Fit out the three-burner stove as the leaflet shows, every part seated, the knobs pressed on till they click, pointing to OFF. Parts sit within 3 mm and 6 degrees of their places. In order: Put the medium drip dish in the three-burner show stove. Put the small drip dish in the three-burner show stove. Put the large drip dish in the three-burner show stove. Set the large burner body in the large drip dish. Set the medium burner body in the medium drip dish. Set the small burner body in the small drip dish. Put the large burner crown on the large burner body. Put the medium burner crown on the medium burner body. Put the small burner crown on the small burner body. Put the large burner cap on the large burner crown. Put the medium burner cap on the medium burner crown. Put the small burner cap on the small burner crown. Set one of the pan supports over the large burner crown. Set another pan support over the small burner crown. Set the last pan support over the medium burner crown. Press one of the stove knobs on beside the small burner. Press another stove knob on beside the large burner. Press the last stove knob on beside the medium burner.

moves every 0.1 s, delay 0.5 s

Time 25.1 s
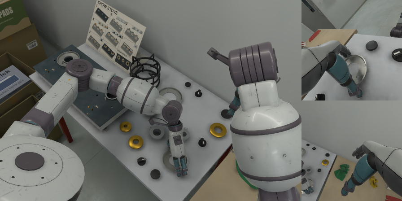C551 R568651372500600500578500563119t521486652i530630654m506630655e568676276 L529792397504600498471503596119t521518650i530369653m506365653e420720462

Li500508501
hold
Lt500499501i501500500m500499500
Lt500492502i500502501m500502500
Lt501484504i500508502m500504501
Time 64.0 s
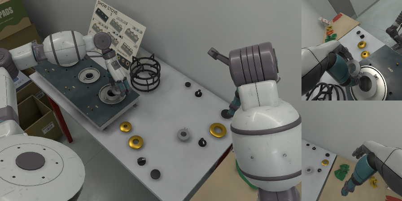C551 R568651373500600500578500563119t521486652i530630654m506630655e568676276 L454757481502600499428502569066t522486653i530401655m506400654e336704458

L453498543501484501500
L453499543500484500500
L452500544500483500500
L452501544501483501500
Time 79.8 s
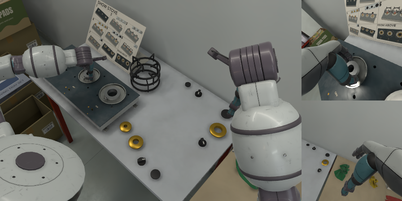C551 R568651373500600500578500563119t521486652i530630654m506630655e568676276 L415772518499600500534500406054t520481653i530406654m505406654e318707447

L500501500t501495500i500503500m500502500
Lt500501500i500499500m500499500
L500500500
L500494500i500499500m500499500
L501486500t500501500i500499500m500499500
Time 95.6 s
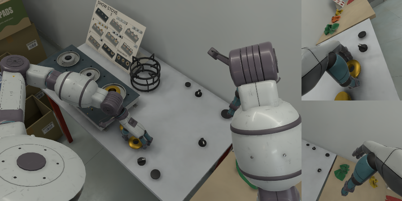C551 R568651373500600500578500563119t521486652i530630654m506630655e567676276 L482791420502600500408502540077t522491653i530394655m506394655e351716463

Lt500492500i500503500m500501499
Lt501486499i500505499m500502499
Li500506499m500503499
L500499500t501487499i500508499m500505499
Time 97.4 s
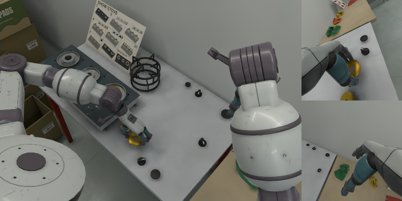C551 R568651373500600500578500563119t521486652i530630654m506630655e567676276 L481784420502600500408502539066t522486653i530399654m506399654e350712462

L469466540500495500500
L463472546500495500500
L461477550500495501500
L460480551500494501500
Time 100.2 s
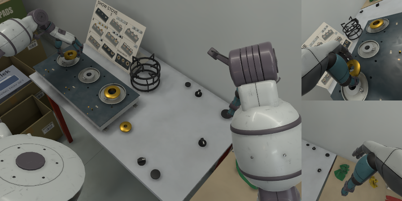C551 R568651373500600500578500563119t521486652i530630654m506630655e568676276 L384759544500600501400500491066t521486653i530400654m506399654e313705444

hold
hold
hold
hold
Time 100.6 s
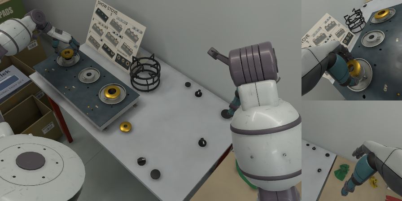C551 R568651373500600500578500563119t521486652i530630654m506630655e568676276 L379765550500600501401500489066t521486653i530400654m506399654e316706446

L499501499500499499500
L498503498500499498500t501488500i499508500
L498505498
L499505499500500499500
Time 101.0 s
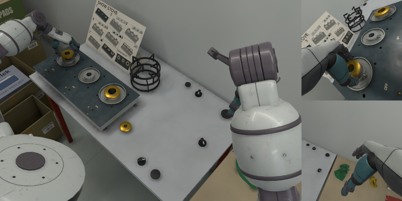C551 R568651373500600500578500563119t521486652i530630654m506630655e568676276 L379766551499600502401499489066t521486653i530400654m506399654e316706446

L500505500
L500505500
L500505500
L500505500
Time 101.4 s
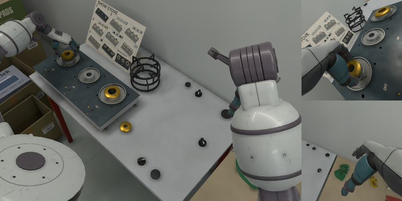C551 R568651373500600500578500563119t521486652i530630654m506630655e568676276 L378767550501600502401501488067t521487653i530400655m506399654e315706445

L500503500
hold
hold
L500500499t501490499i500506499m501504499
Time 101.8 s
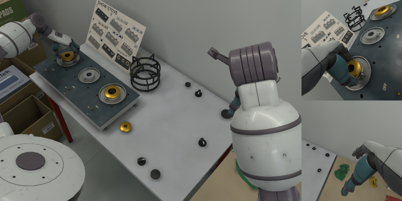C551 R568651373500600500578500563119t521486652i530630654m506630655e568676276 L379770550501600502401501488067t521487654i530400655m506399654e315706446

L500501499t500497500i500502500m500501500
Lt500501500i500499500m500499500
L500499500
L500492500t500501500i500499500m500499500
L501485500i500499500m500499500
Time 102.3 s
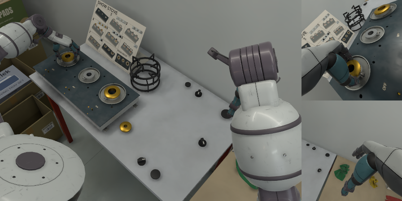C551 R568651373500600500578500563119t521486652i530630654m506630655e568676276 L379771550501600502401501488067t521487654i530400655m506399654e315706446

L506476496t500503500i500497500m500497500
L514472489499499500500t500506500i500493500m500493500
L529473477t500505500i500493500m500493500
L541478466500498500500
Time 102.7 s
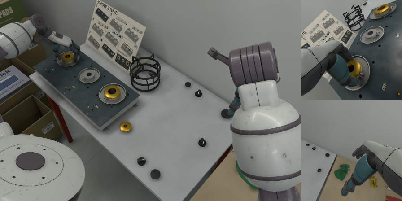C551 R568651373500600500578500563119t521486652i530630654m506630655e568676276 L379770550501600502401501488070t521489654i530398655m506398655e315706445

Re501500500 L548483458500497500500e485501488
L548487455500497499500
L553491451499497499500
L551495449499498499500
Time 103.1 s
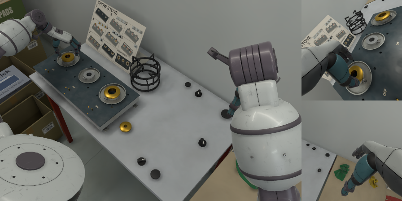C551 R568651373500600500578500563119t521486652i530630654m506630655e568676276 L384759545501600501401501487081t521493654i530392655m506392655e313705444

L546497451499498499500
L545499450499498499500
L544500450500498499500
L543502449500498499500
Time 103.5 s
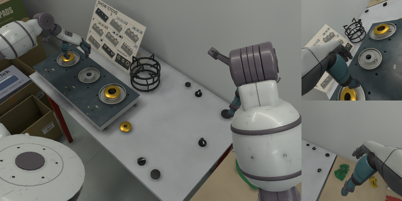C551 R568651373500600500578500563119t521486652i530630654m506630655e568676276 L404754528501600502401501483083t521494654i530391655m506390654e307705439

L542503448499498499500
L541505448499498499500
L540507448499498499500
L540510447499498499500
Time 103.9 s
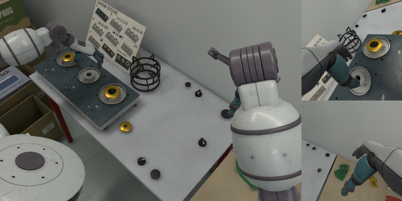C551 R568651373500600500578500563119t521486652i530630654m506630655e568676276 L423753507501600502402501480083t521494654i530391655m506390654e306704438

L538513447500498499500
L537515446500498499500
L535519446500498500500
L534523448500498500500
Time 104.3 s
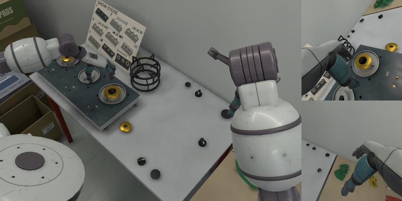C551 R568651373500600500578500563119t521486652i530630654m506630655e568676276 L440755486501600501403501476083t521494654i530391655m506390654e308704440

L531529451
Re500501500 L527535455499499499500e528507517
L519537465499499499500
L512533477
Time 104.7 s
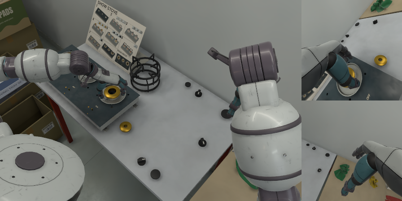C551 R568651373500600500578500563119t521486652i530630654m506630655e568676276 L455761464501600501404502473083t521494654i530391655m506390654e316705446

L506529487
L502522494
L500512499
L500504500
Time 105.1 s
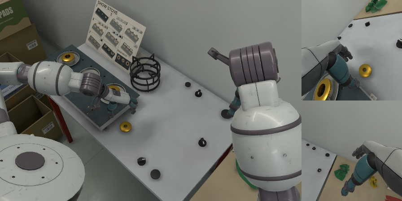C551 R568651373500600500578500563119t521486652i530630654m506630655e568676276 L467774446501600501404502471083t521494654i530391655m506390654e327708453

hold
hold
L499508500t500498500i500503500m500504500
L499517499501499500500t500496500i500504500m500505500
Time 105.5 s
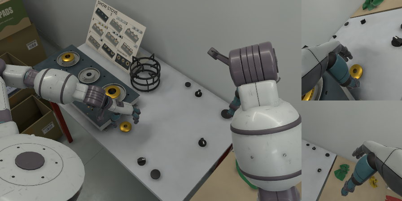C551 R568651373500600500578500563119t521486652i530630654m506630655e568676276 L468784442502600501404502471083t521494654i530391655m506390654e330711454

L499520499i500504500m500505500
L500515500500500500500t500496500i500505500m500505500
L500509500t500497500i500504500m500505500
L500503500t500497500i500505500m500505500
Lt500497500i500505500m500505500
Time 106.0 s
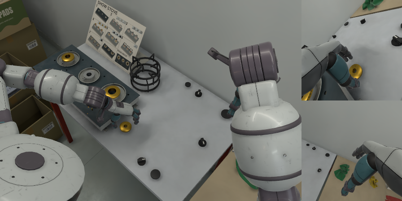C551 R568651373500600500578500563119t521486652i530630654m506630655e568676276 L468786442502600501404502471081t521493654i530392655m506392654e331712455

Lt500496500i500505500m500505500
Lt500496500i500505500m500505500
Lt500496500i500505500m500505500
Lt500496500i500505500m500505500
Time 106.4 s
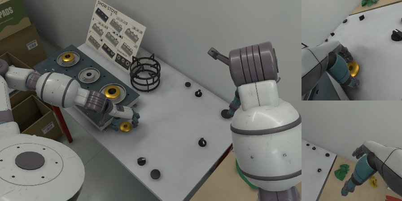C551 R568651373500600500578500563119t521486652i530630654m506630655e568676276 L468791442502600501404502471070t521489654i530398655m506399655e331713455

Lt500496500i500505500m500505500
Lt500498500i500501500m500501500
Lt500493499i500503499m500501499
Lt500488499i500506499m500502499
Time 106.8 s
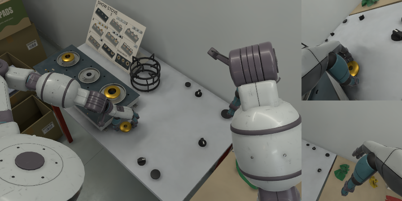C551 R568651373500600500578500563119t521486652i530630654m506630655e568676276 L468791442502600501404502471060t522485654i530404655m506404655e331713455

Lt500488499i500507499m500504499
Lt501487499i500509499m500506499
hold
L500498500
L500495500
L500491500
L500488500
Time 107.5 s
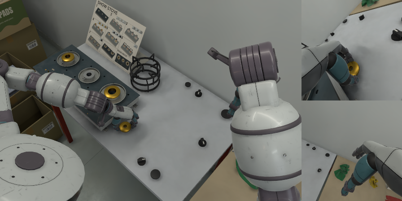C551 R568651373500600500578500563119t521486652i530630654m506630655e568676276 L468791442502600501404502471054t522482653i530408655m505408655e331713455

L500484500
L500483500
L500489500
L500496500
hold
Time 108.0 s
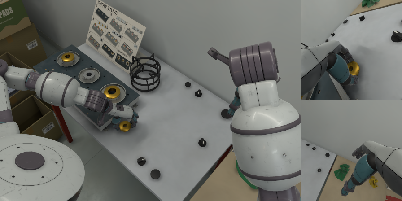C551 R568651373500600500578500563119t521486652i530630654m506630655e568676276 L468788442502600501404502471054t522482654i530408655m505408655e331712455

hold
L500492500
L499483502
L497469512
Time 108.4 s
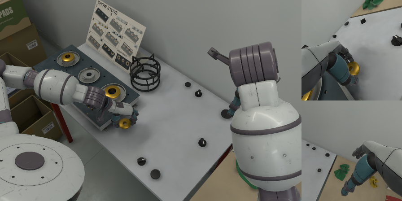C551 R568651373500600500578500563119t521486652i530630654m506630655e568676276 L468784442502600501404502471054t522482654i530408655m505408655e330711454

L493461523500501500500
L489459536500502500500
L485464545500502501500
L481469551500502501500
L478473553500503501500
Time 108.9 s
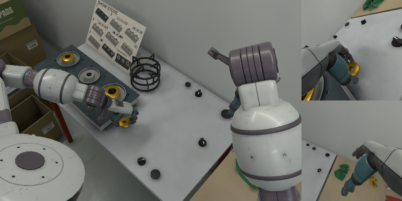C551 R568651373500600500578500563119t521486652i530630654m506630655e568676276 L468779443502600501404502471054t522482654i530408655m505408655e328710454

L475478553501503500500
L473481553501503500500
L470484552
L467487551500503501500
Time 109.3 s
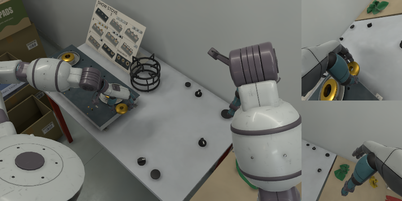C551 R568651373500600500578500563119t521486652i530630654m506630655e568676276 L463764458501600501404502473054t522482654i530408655m505408655e321706450

L464491550500503501500e490501493
Re501501502 L460494549501503501500e490503493
L457498546501503501500
L454502543501504501500
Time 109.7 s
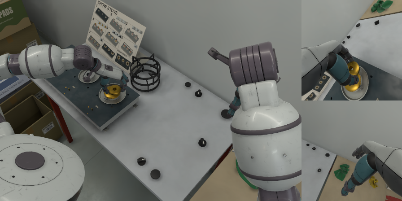C551 R568651373500600500578500563119t521486652i530630654m506630655e568676276 L452755480501600502403502477054t522482654i530408655m505408655e315704446

L452512537501504501500
L456519528501503501500
L466523519501502501500
L478524510
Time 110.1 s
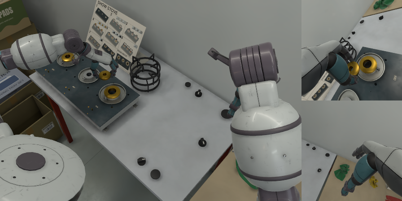C551 R568651373500600500578500563119t521486652i530630654m506630655e568676276 L438751499501600502402501482054t522482654i530408655m505408655e311705443

L489520504
L495517502
L499510500
L500503500
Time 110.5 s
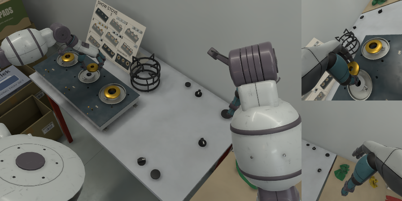C551 R568651373500600500578500563119t521486652i530630654m506630655e568677276 L418757514501600503401501486054t522482654i530408655m505408655e307704439

hold
Lt500487498m501505499
hold
L500500500500501500500
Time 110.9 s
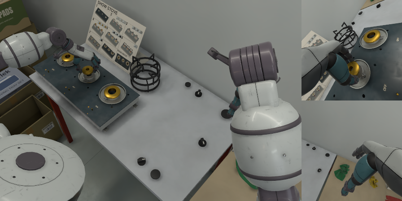C551 R568651373500600500578500563119t521486652i530630654m506630655e568677276 L414765516500600504401500487054t522482654i530408655m505408655e306704438

L501501500499501500500
L501503501497501499500
L502505501497501499500
L501506501
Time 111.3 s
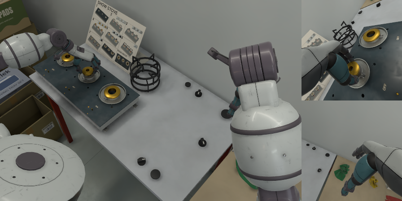C551 R568651373500600500578500563119t521486652i530630654m506630655e568677276 L414765516500600504401500487054t522482653i530408655m506408655e306704438

L500506500
L500506500
L500506500
L500506500
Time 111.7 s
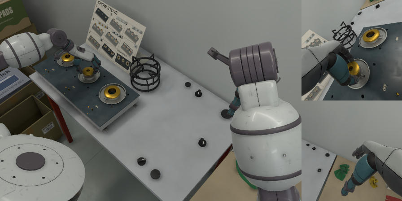C551 R568651373500600500578500563119t521486652i530630654m506630655e568677276 L414766516501600501401501488054t522482653i530408655m506408655e307704439

L500505500
hold
hold
hold
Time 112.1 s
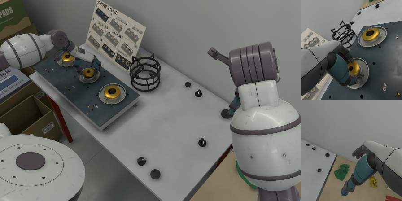C551 R568651373500600500578500563119t521486652i530630654m506630655e568677276 L415769516501600501401501489054t522482653i530408655m506408655e308705439

hold
L500500500t500490499i499506499m500504499
L500501500t500497500i500502500m500501500
Lt500501500i500499500m500499500
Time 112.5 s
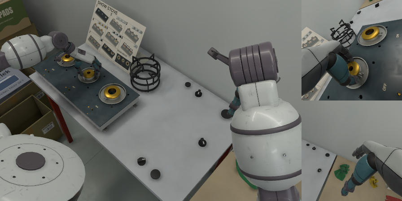C551 R568651373500600500578500563119t521486652i530630654m506630655e568677276 L414770516501600501401501489054t522482653i530408655m506408655e308705440

L500499500
L500492500i500499500m500499500
L501484499t500501500i500499500m500499500
L506473498t500503500i500497500m500497500
L514466496t500506500i500492500m500491500
L531465491500499500500t500508500i500489500m500489500
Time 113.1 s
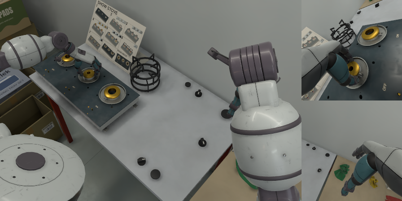C551 R568651373500600500578500563119t521486652i530630654m506630655e568677276 L414771516501600501401501489057t522484653i530406655m506407655e308705440

L548469486500498500500t500507500i500489500m500490500
L560476484t500503500
L564482482500499500500i500497500
Re499500500 L564487482500498500500t500499500e535499523
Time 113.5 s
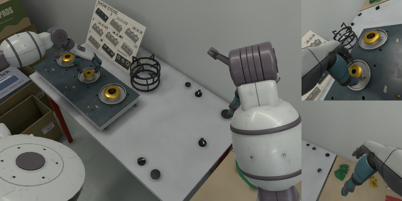C551 R568651373500600500578500563119t521486652i530630654m506630655e568677276 L417761516501600501401501489064t521487653i530403655m506403655e308704440

L564489481e538496523
L568489481500498499500
L570492479500498499500
L566496481
